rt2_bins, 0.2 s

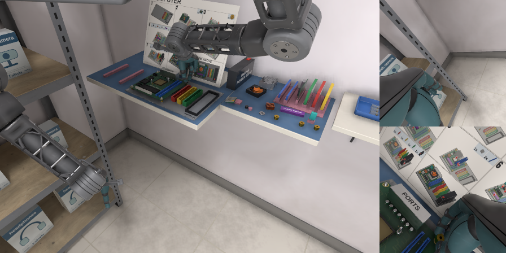R 461 -127 913, -1 0 -100, 98 -20 -1, 4, tips 13 36 123, 24 57 125, 5 54 123, -10 40 62. L 74 111 632, -1 0 -100, -88 -48 1, 96, tips 15 12 123, 21 -106 124, 4 -106 125, -13 -107 122. Camera -371 -267 1364, 76 11 -64, 15 -99 0

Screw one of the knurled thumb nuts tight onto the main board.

0 127 128 128 128 128 62 255 128 129 128 128 128 128 128 128 129 128 128 127 128 128 128 128 128 128 0 128 128 128 128 128 128 128 128 128 128 128 128
